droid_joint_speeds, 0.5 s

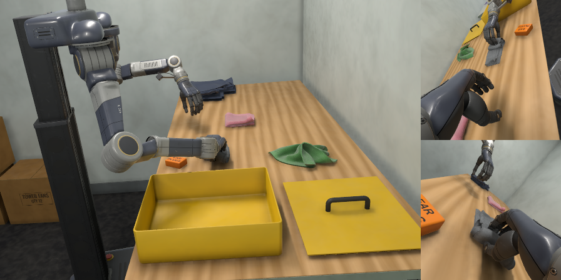R joints 70 42 -108 81 119 -41 -93, 435 -70 21, 16 47 -87, 28 82 50, 23, tips 15 32 123, 21 68 125, 4 70 125, -12 67 122, -27 69 109. L joints 89 55 -91 96 92 -73 -65, 397 279 99, 2 -7 -100, -38 92 -7, 49, tips 15 -15 124, 21 -79 125, 4 -79 125, -12 -80 122, -28 -82 110. Torso joints 626. Base. Camera 233 -1414 639, 13 92 -38, 98 -18 -8

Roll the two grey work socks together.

[0.00, -0.02, 0.02, -0.02, 0.02, -0.03, -0.03, 0.99, 0.001, 0.008, -0.001, -0.001, -0.009, -0.002, 0.000, -0.011, -0.001, 0.000, -0.011, 0.000, -0.001, -0.010, 0.000, 0.00, 0.00, 0.00, 0.00, 0.00, 0.00, 0.00, 0.49, 0.000, 0.000, 0.000, 0.000, 0.000, 0.000, 0.000, 0.000, 0.000, 0.000, 0.000, 0.000, 0.000, 0.000, 0.000, 0.000, 0.000, 0.000, 0.000]
